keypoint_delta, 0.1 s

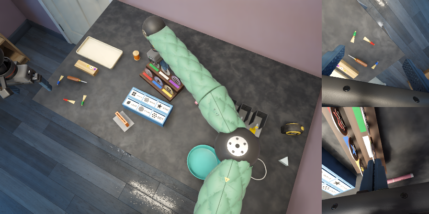R -5 778 495, 19 97 -18, 69 0 72, 1. L -494 639 322, 0 100 0, -100 0 -9, 110. Camera 885, -3 93 36, 100 3 0

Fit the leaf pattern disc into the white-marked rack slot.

R500503500504500503497500497 L500500500
